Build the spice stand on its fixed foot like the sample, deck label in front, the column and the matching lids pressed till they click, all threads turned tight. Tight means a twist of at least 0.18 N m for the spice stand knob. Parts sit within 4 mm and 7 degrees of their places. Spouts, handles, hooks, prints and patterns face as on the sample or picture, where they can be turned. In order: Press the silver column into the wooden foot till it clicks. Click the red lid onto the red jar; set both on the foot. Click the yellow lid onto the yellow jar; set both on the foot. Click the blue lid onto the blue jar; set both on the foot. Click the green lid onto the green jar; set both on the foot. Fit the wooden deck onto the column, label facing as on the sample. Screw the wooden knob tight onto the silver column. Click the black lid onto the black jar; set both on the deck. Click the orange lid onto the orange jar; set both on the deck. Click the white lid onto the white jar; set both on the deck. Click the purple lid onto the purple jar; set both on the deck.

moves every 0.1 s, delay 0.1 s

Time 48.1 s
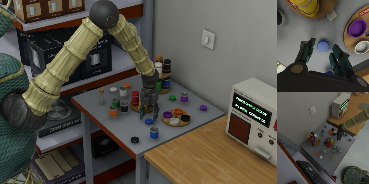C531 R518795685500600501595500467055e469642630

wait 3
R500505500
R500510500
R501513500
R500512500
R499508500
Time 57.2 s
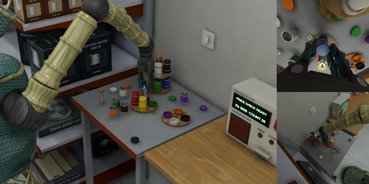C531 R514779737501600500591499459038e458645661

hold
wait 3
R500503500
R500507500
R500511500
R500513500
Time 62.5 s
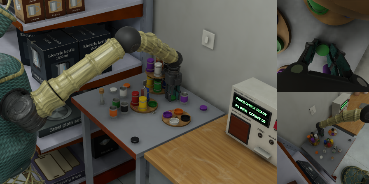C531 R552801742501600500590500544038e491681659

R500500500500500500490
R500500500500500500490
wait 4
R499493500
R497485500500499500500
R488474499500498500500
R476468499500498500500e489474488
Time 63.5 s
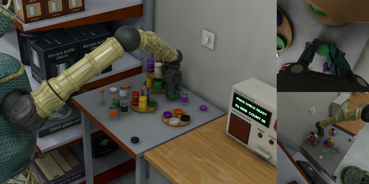C531 R551797742500600500590499545038e491679658

R466464499500497500500
R461464499499496500500
R459464499499496501500
R458466498499496501500
R457468497500495501500
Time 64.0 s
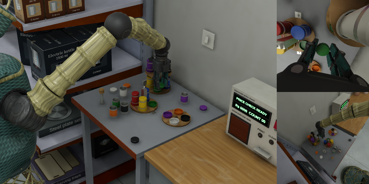C531 R532779741501600500587499550038e482662652

R455471495500495501500
R453477492500496501500
R452483488499496500500
R451492484499496500500
R451500481500496501500
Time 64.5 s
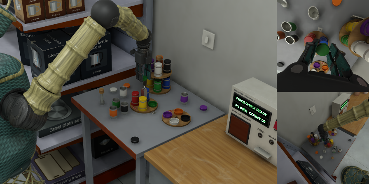C531 R508767737501600500582499557038e469646644

R453510478500496501500
R457517475499496501500
R459521474499496501500e491491492
R461522476500496501500e493493494
R468520479500496500500e493494498
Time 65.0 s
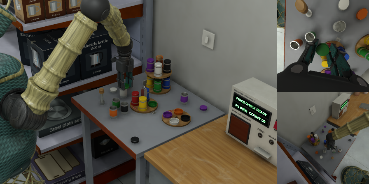C531 R485774724501600500578499563038e460637638

R475517484
R484513490500498501500
R490510494
R495506497
R498503499
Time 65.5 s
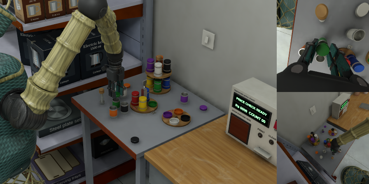C531 R475782717500600500575500566038e458635638

hold
R500501500
hold
hold
hold
R500504500
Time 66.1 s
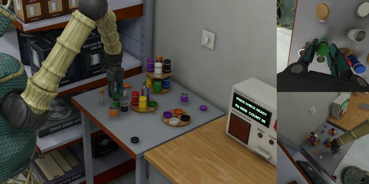C531 R474782717500600500575500566038e458636638

R500509501
R500511501
R500509501
R500508500
R500509499
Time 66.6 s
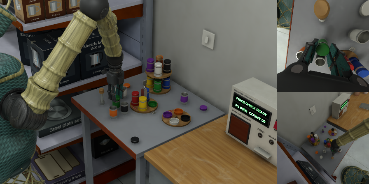C531 R475787718500600500575500566038e459637641

R500510500
R500511500
R500513500
R500514500
R500508500
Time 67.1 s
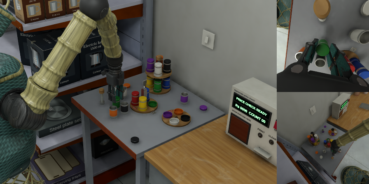C531 R474788718501600500575499566038e459638643

R500500500
R500490500
R500481500
R499483499
hold
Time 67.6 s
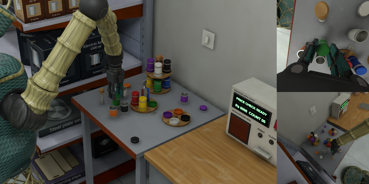C531 R475783718500600501575499566038e458636640

R500500501
hold
hold
R500492500
R501484500
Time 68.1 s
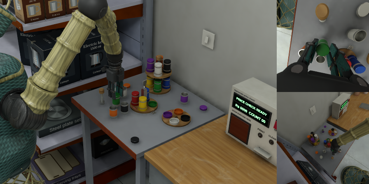C531 R474782717500600500575500566038e458636639

R505472501499498500500
R511461502500496500500
R521457503500495500500
R530459503500495500500
R536463504499494500500
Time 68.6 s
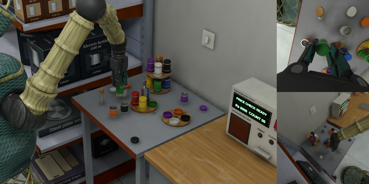C531 R481764718500600500571500570038e458633628

R540467505500494499500
R544473506500494499500
R547480506500494499500
R550492506500495500500
R551502506500495500500
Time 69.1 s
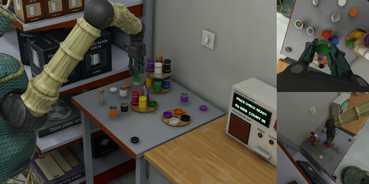C531 R505750721501600500563500578038e466637620

R545516506500494499500
R535528505500494499500
R520541503500496499500e521522512
R508548501
R501545500
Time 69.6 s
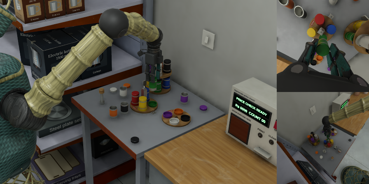C531 R523763723500600500556500583038e479649625

R499535500
R498524500
R499515500
R499508500
R499504500
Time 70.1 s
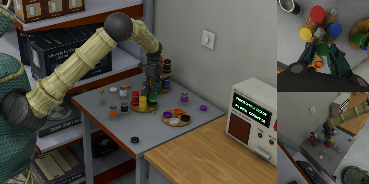C531 R524778723501600500556500583038e483655631

hold
R499500500
hold
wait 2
R499504501
R499508501
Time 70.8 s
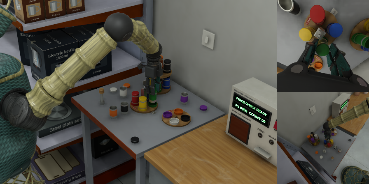C531 R523779723501600500556500583038e483655631

R500512500
R500512500
R499510500
R499507500500499500510
R499503500500499500509
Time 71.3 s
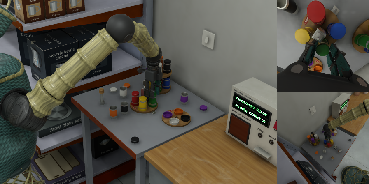C531 R523785723501600500556500583038e485657633

hold
hold
hold
hold
R500493500
R501486499500501500500
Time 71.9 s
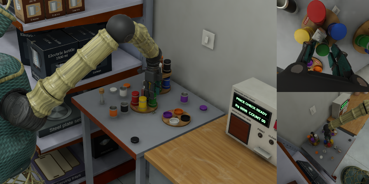C531 R523785723501600500555500583047e485658634

R504481495500504500500
R508482489500508500500
R515490479500513500500
R521500471500516500503
R524509468500517500500e506502482
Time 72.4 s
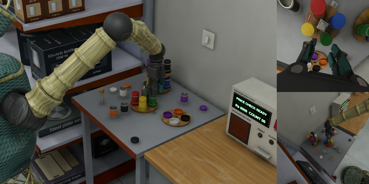C531 R528778717501600500567500574047e483654628

R525513468500518500505e507504484
R523516469500518500500
R521517472500517500500
R516518479500512500500
R510519486500507500500
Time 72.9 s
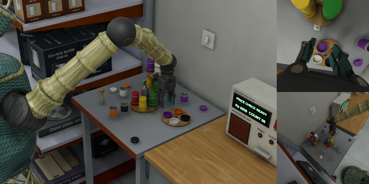C531 R541786701500600501587500550052e486656621

R504517493500504499500
R501514498
R499508501
R499504501
hold
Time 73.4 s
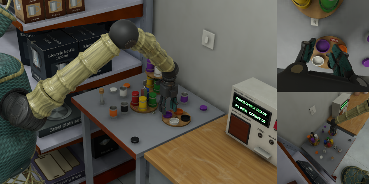C531 R542793698501600501589499545052e489659622

hold
hold
R500500500
R500500500
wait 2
R499505500500500501500
R500510500
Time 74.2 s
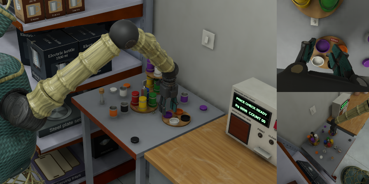C531 R543794698501600501589499545052e489659623

R500514500
R500513500
R499509500
R499504500
R499501500
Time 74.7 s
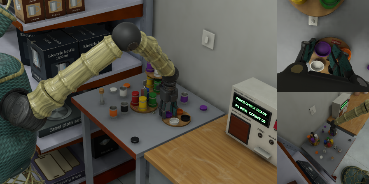C531 R543800698500600500589500545052e491662624

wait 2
R500499500500500500460
R500499500500500500460
R499500500500500500460
hold
R500500501499500500460
R500500501500500500490
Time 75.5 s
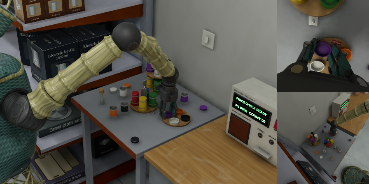C531 R543800698500600501589500545045e491662624

R500500500500500500490
R499499499500500500490
hold
hold
hold
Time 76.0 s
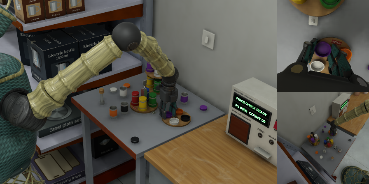C531 R543800698500600500589500545045e491662625

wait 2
R500492500
R500485501500499500500
R498479501500493500500
R496477501500487500500
R495478502499483500500
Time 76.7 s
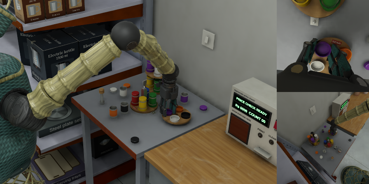C531 R542795698500600501587500549045e490660622

R494479504500481500500
R493481504500481500500
R492481504500481500500
R491481504500481500500
R490482505500481500500
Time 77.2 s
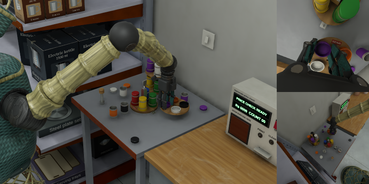C531 R539784699500600500566500575045e489658615

R490483505500482500500e500500487
R490483505500482500500
R489482505500481500500
R489482505500481500500
R488484505500481500500
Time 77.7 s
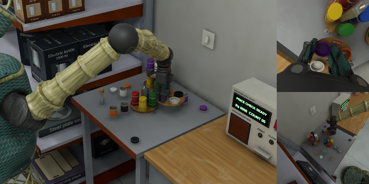C531 R534775702500600500536500593045e488657609

R488485506500481500500
R487485506500482500500
R486485507500482500500
R485487507500481500500
R484489508500481500500
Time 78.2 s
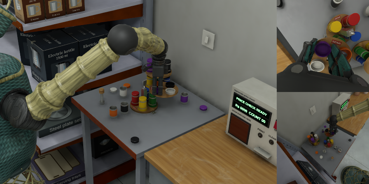C531 R527767705500600500501500600045e488657605

R484491508500481500500
R483492508500482500500
R482495508500482500500e504505497
R482498508500481500500e505506498
R482500509500481501500e504504501
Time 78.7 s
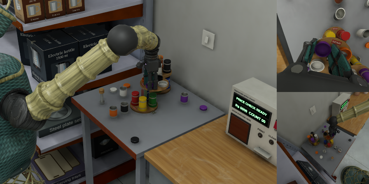C531 R518763709500600499467501594045e488657604

R483501509500483501500e503503502
R485503507500487500500
R489505505501491500500
R494505503
R498504501
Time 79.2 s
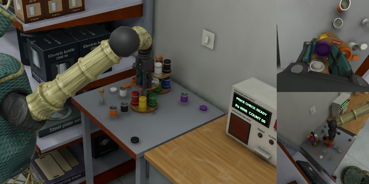C531 R511764713500600499442500581045e490659605

R499501500500500500500
hold
hold
hold
R500500500
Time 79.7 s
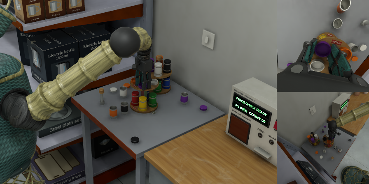C531 R510765713500600500441500581045e490659605

hold
hold
hold
R499505500
R499510500
R500513500
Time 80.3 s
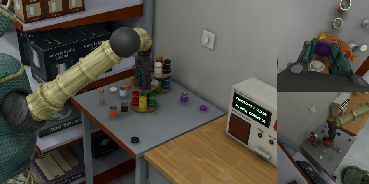C531 R510767713500600500441500581045e490660606

R500513500
R499511500
R499508501
R500505501
R500505500500500500510
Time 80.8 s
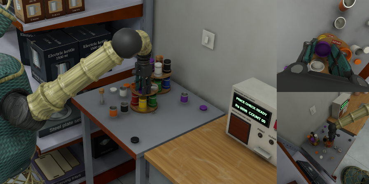C531 R510773713500600499441500581045e492661608

R499502500500500500507
R499501500
hold
hold
hold
R500493500
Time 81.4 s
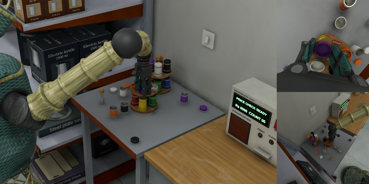C531 R510774713500600500441500581052e492662608

R499485501
R495479502
R489479503
R475486507
R461495512500500500497e491489510
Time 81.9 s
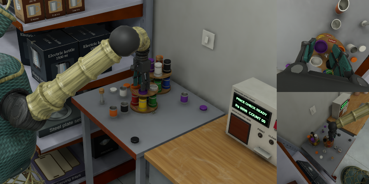C531 R507766714500600500441500581052e490659607

R452503515
R448507516500499500494
R447509515
R447509515501500500497
R448509515
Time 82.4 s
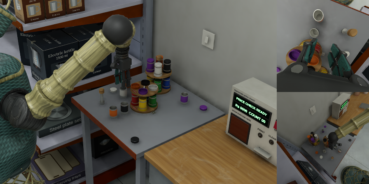C531 R481768722501600500441501580043e483652616

R450510515
R456510513500500501500
R463510511e492498523
R475509507e496501516
R485508504e497501511
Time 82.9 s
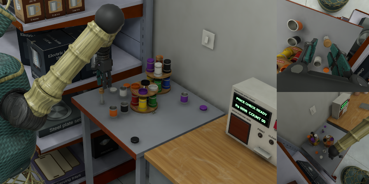C531 R457773729501600500441501581043e475646631

R493505502
R497503501
hold
hold
hold
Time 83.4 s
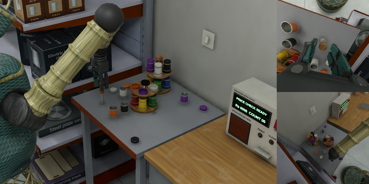C531 R455776729500600500441500581043e474647635

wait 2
R500505501
R500510501
R500515500
R500517500
R499515500
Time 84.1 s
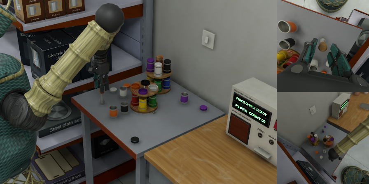C531 R455780730500600500441500581043e474648637

R499510500501500500500
R499506500
R500503500
hold
hold
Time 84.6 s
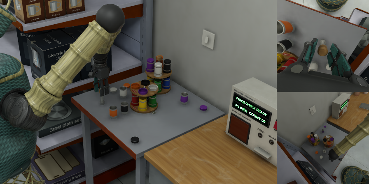C531 R455785729500600501441499581043e475649640

hold
R499500500500500500460
R499500500500500500460
R500500500500500500460
R500500500500500500473
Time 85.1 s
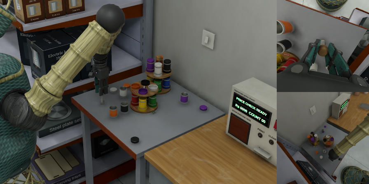C531 R455785730500600501441499581025e475649640

hold
hold
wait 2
R500492500
R502483500
R512472499500497500500
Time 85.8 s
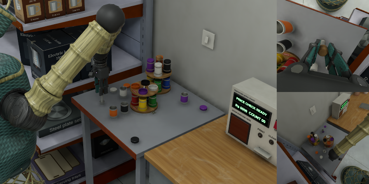C531 R455784730500600501441499581025e475649639

R523464498500494500500
R533460497500493501500
R537460497500493500500
R540460498500492500500
R541462497500492500500
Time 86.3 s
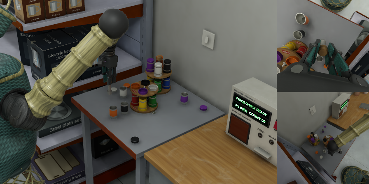C531 R468766728499600501434498575025e479649624

R544467497500492500500
R547471497500492499500
R551477497500492499500e514514486
R551484496500492499500
R548492496500493500500
